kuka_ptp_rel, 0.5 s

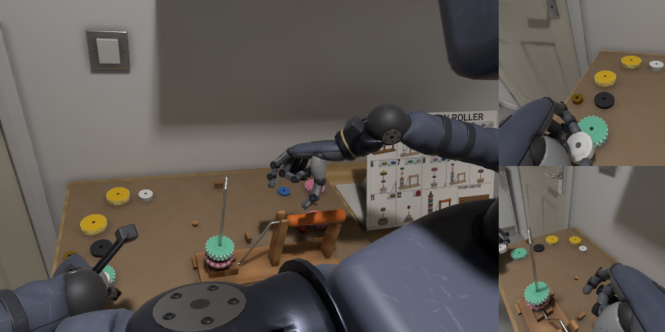R joints 72 50 -74 124 72 -54 53, 442 -41 212, -23 39 -89, 86 50 0, 45, tips 15 6 121, 15 88 122, 6 44 74, -10 40 66, -21 39 59. L joints 61 83 -100 132 8 -53 131, 432 317 62, 28 -36 -89, -79 -61 0, 18, tips 17 -24 107, 17 -68 108, 6 -44 63, -10 -41 57, -21 -41 52. Torso joints 705. Base. Camera -45 266 670, 74 -33 -58, -33 -94 11

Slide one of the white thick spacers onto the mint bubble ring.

R: PTP_REL {A1 0.00, A2 0.08, A3 0.02, A4 0.17, A5 -0.07, A6 -0.01, A7 0.11}
L: PTP_REL {A1 11.34, A2 -3.54, A3 6.71, A4 -2.58, A5 28.48, A6 7.42, A7 -32.56}
L: GRIP(3.2)
L: SET_middle({middle_x 0.0, middle_y -1.0, middle_z -0.5})
L: SET_ring({ring_x -0.9, ring_y -2.5, ring_z -1.2})
L: SET_little({little_x -0.3, little_y -0.8, little_z -0.9})
